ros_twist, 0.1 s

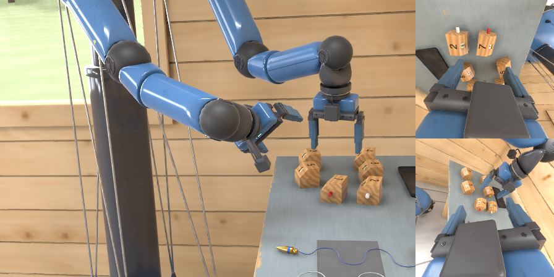R 594 10 203, -29 90 -34, 58 45 68, 94. L 581 200 129, -9 11 -99, -87 -49 3, 93. Camera 1561 -844 557, -79 55 -27, 58 81 -6

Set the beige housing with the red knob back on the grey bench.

right_twist: {linear: {x: 0.000, y: 0.000, z: 0.000}, angular: {x: 0.00, y: 0.00, z: 0.00}}
right_gripper: {position: 0.094}
left_twist: {linear: {x: 0.000, y: 0.005, z: 0.014}, angular: {x: 0.00, y: 0.00, z: 0.00}}
left_gripper: {position: 0.094}
